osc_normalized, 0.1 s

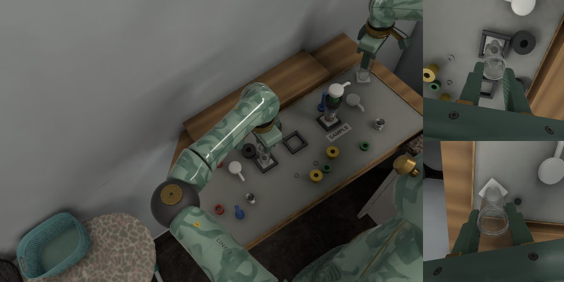R 533 -379 111, -1 0 -100, -33 94 1, 34. L 471 48 144, 0 0 -100, 100 -1 0, 27. Base. Camera 112 248 978, 48 -9 -87, -50 -84 -19

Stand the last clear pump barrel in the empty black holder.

[0.007, 0.004, 0.014, 0.000, 0.000, 0.000, 0.47, -0.001, 0.003, 0.009, 0.000, 0.000, 0.000, 0.52, 0.000, 0.000, 0.000]
